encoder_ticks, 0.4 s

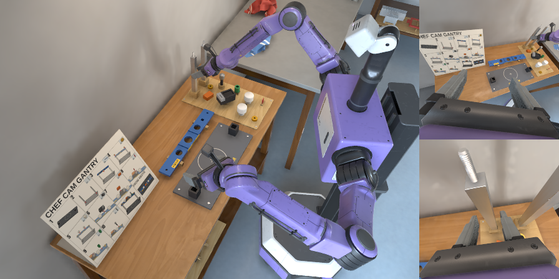R joints 139 22 -6 98 31 17 133, 650 -431 130, 71 -25 -65, -35 -94 -2, 48. L joints 142 73 64 94 106 81 -50, 550 315 407, 51 -57 -64, -75 -67 0, 94. Torso joints 688. Camera 488 899 1269, 5 -63 -78, -100 -9 1
3632,2295,1985,3165,2405,2240,3566,48,3664,2875,2775,3112,3251,2964,1477,94,688

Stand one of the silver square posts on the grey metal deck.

3581,2357,2036,3152,2307,2322,3560,48,3665,2875,2775,3114,3251,2964,1478,94,688
